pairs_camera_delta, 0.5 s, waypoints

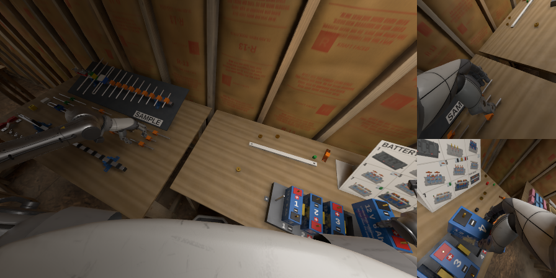R 611 293 464, -13 53 84, 96 29 -4, 45, tips 14 20 134, 27 81 136, 8 81 135, -11 46 60. L -357 -4 695, 0 57 82, -75 54 -38, 55, tips 13 -16 134, 26 -86 135, 7 -86 135, -11 -43 71. Base. Head 5 55. Camera 761, 0 -57 -82

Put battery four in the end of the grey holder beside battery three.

R: position x=-11 y=+48 z=+42 rotation rx=-0.3 ry=+4.7 rz=+7.6 grip=-15 thumb thumb_x=+10 thumb_y=+55 thumb_z=-26 index index_x=-4 index_y=-31 index_z=-10 middle middle_x=-2 middle_y=-29 middle_z=-11 ring ring_x=+0 ring_y=-1 ring_z=+1 | L: position x=+0 y=+0 z=+0 grip=+1 thumb thumb_x=+0 thumb_y=+1 thumb_z=+0 index index_x=+0 index_y=+0 index_z=+0 middle middle_x=+0 middle_y=+0 middle_z=+0 ring ring_x=+0 ring_y=+0 ring_z=+0 | base forward=+0 left=+0 turn_left=+0.0 | head pan=+0.1 tilt=+0.0
